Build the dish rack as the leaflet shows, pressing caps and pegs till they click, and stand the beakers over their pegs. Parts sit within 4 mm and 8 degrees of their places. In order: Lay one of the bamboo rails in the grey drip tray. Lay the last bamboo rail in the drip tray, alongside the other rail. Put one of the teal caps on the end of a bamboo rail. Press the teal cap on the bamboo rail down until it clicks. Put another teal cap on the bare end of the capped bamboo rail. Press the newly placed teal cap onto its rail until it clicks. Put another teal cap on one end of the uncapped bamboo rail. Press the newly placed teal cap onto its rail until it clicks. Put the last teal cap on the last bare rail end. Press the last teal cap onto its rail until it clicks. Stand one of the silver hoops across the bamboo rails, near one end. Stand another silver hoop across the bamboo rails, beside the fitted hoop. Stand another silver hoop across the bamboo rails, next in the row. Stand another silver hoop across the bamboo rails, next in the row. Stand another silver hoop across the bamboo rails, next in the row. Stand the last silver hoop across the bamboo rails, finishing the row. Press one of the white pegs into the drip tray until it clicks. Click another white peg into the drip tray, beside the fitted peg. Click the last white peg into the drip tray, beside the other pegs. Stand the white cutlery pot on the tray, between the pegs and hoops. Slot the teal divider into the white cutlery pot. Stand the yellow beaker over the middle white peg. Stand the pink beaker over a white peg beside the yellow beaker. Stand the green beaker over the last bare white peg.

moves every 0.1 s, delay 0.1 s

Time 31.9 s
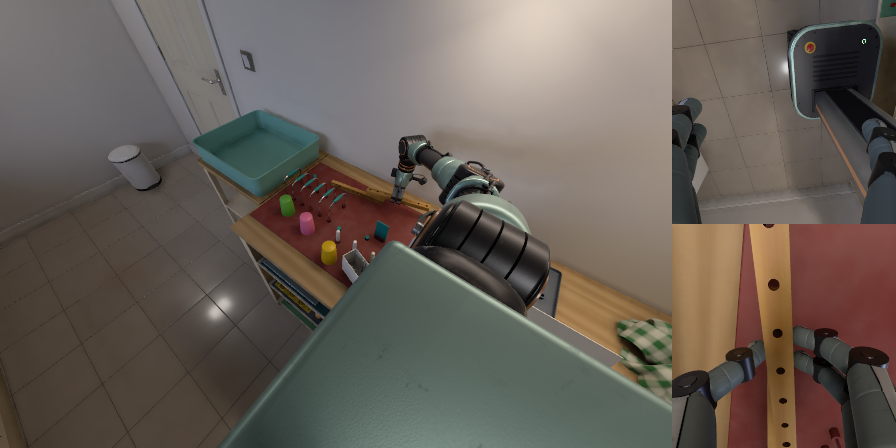C551 R562667417500600499459499409017t500479645i512513646m488513647e573586339 L440684195507600499575496566126t500575645i512426647m488426647e489608136 E450551

B447516441
B449516443
B457513450
B471509465
B487504483
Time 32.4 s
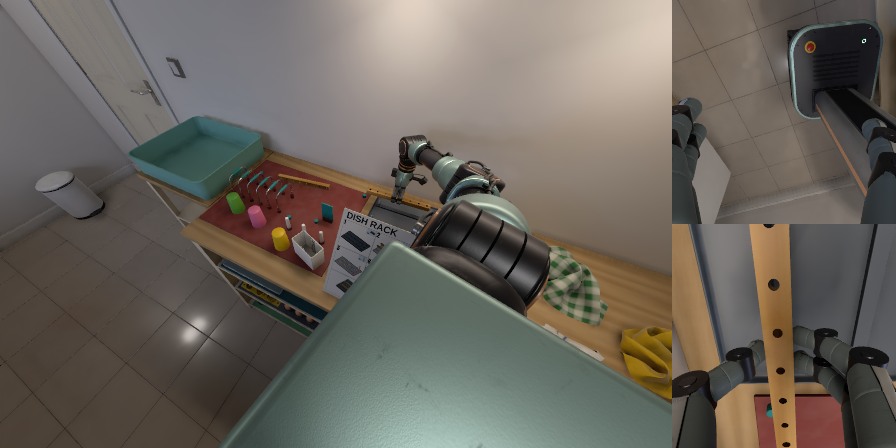C551 R560666418499600500459499409017t500479645i512513646m488513647e569586344 L438684197506600500575496566126t500575645i512426647m488426647e484608140 E450551

hold
hold
hold
hold
hold
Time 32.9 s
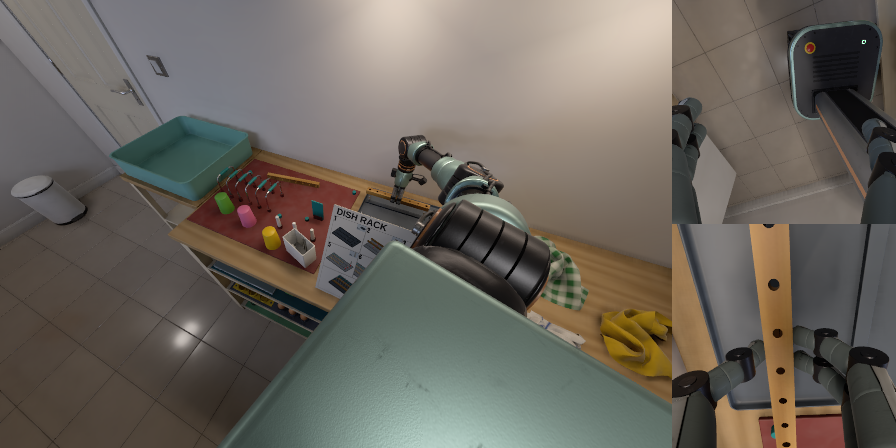C551 R562667417499600499459499409017t500479645i512513646m488513647e572586340 L440684196506600499575496566126t500575645i512426647m488426647e488608137 E450551

hold
hold
hold
hold
hold
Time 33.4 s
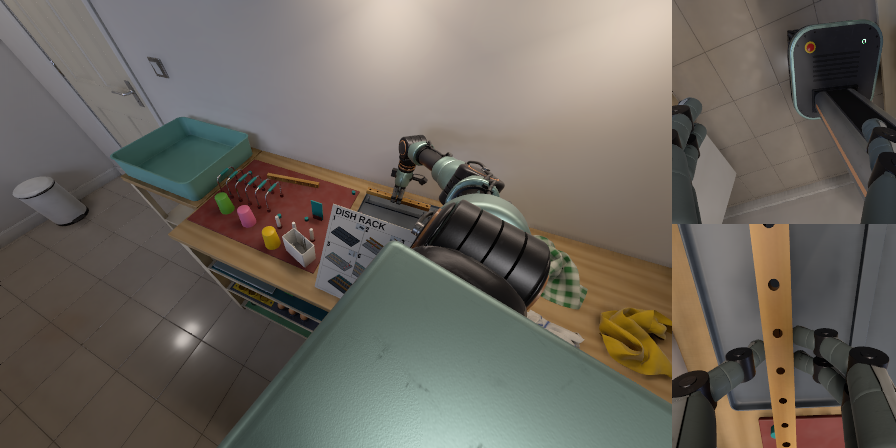C551 R562666418499600500459499409017t500479645i512513646m488513647e571586342 L439684196506600499575496566126t500575645i512426647m488426647e487608138 E450551

R497498501
R495499503
R495504502500499500500
R497508500
R499506500
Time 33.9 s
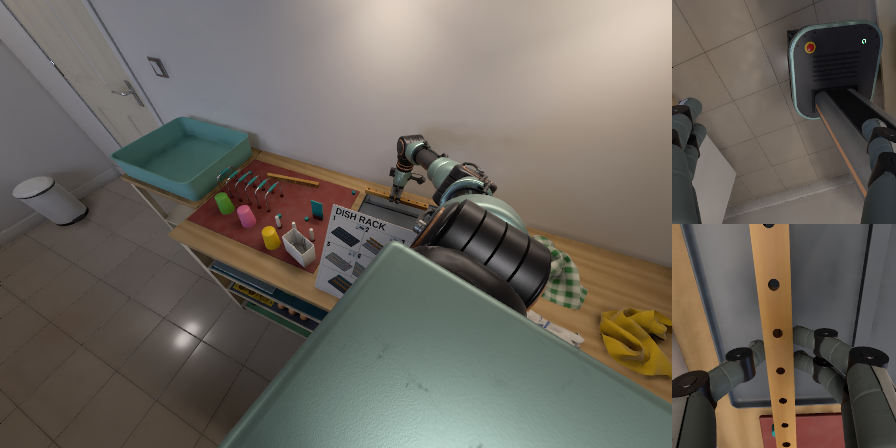C551 R560667419499600499459499409017t500479645i512513646m488513647e568588343 L439684196506600500575496566126t500575645i512426647m488426647e487608138 E450551

hold
hold
hold
hold
hold
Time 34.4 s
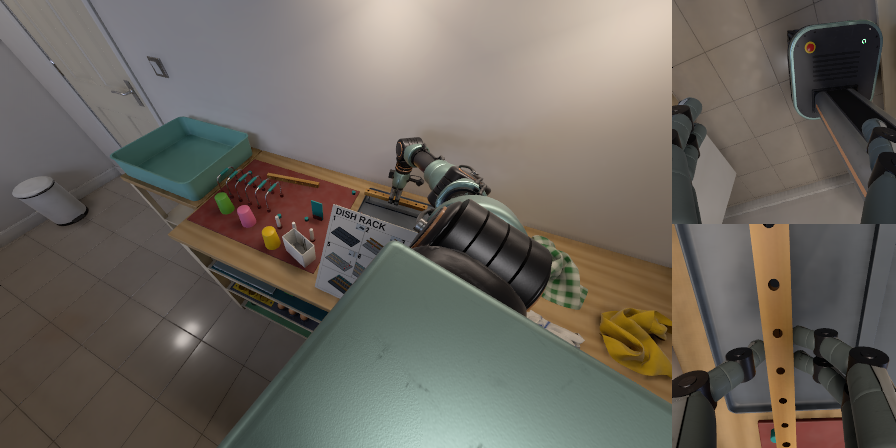C551 R560669419499600499460499408017t500479645i512513646m488513647e566589343 L439684196506600499575496566126t500575645i512426647m488426647e487608138 E450551

R500499498
hold
hold
hold
R500501499
R499505499
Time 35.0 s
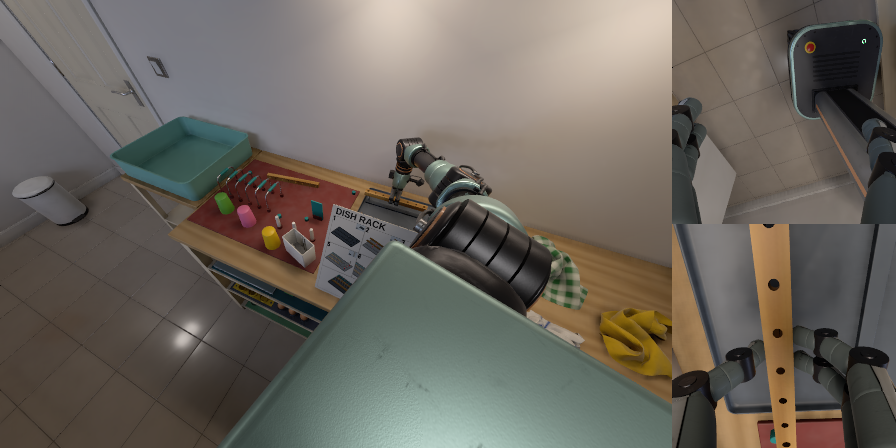C551 R560669419499600499460499408017t500479645i512513646m488513647e567589343 L439684196506600499575496566126t500575645i512426647m488426647e487608138 E450551

R499506499
R500505499
R500505499
R500505498
R499505498
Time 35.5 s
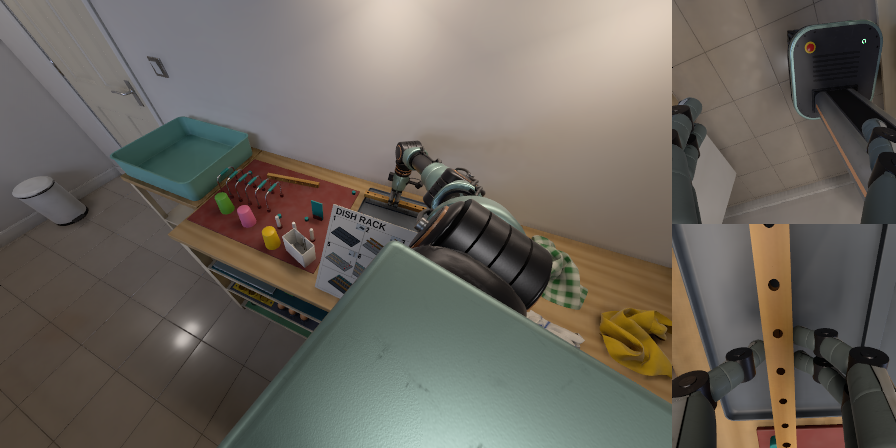C551 R560672419499600500460499408017t500479645i512513646m488513646e564591343 L439684196506600499575496566126t500575645i512426647m488426647e487608138 E450551

hold
Ri500493498
hold
R500502498
R500498498
